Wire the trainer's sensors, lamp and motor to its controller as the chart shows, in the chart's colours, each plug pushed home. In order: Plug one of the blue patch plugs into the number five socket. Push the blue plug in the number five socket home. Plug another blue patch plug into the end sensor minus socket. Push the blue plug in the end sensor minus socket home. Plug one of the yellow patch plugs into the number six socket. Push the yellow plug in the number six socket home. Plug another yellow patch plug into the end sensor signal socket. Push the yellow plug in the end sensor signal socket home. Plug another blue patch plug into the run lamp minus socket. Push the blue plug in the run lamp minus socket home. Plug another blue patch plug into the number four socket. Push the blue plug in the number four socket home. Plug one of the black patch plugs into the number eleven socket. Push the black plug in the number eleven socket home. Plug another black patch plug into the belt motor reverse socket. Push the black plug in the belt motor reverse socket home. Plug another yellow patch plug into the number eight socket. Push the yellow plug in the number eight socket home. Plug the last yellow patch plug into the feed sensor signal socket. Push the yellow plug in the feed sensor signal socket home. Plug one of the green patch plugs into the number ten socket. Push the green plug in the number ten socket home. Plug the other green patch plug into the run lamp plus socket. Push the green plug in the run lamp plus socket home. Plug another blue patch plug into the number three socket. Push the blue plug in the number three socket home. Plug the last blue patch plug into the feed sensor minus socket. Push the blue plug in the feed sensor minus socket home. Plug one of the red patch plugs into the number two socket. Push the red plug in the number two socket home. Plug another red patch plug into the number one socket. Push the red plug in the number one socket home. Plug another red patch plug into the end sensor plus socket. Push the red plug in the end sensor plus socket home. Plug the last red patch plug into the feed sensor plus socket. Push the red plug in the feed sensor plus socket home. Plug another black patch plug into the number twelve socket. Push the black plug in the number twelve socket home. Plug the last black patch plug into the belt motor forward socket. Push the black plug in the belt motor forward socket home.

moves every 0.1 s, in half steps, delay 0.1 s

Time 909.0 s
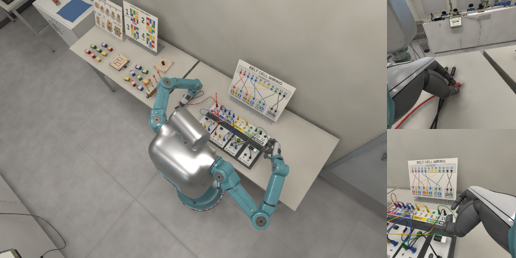C565 R570830363449570549569500572009t517530606i518564608m507544575e549824260 L427887479451585520539500592000t516464624i516443626m507456570e414807466

Lm500500497
hold
L500504502m500500497
L501486494502496498500e494482503
L502466482502488496500t500491498i501511497m500500497
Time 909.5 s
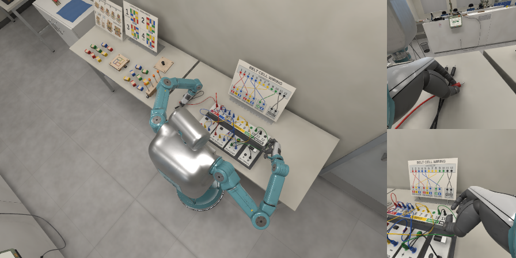C565 R570830363449570549569500572009t517530606i518564608m507544575e549824260 L427887479451585520539500592000t516464624i516443626m507456567e414807466

L503458456502474496500t500493498i501509497
L504466430505462495500t501495499i501506498m500499498
L506480416505452495500m500499500
L510490413500444496500t501492498i501507498m500500501
